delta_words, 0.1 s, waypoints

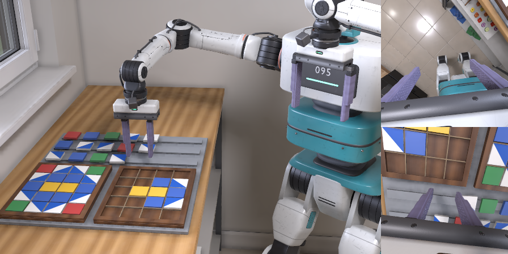R -170 721 1418, 0 100 0, -99 0 14, 57. L 314 504 1213, 0 100 0, -73 0 68, 128. Base. Camera 787, -1 41 91, 100 2 0

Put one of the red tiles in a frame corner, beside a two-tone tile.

R left 23 away 48 ccw 1 L right 0 tipaway 0
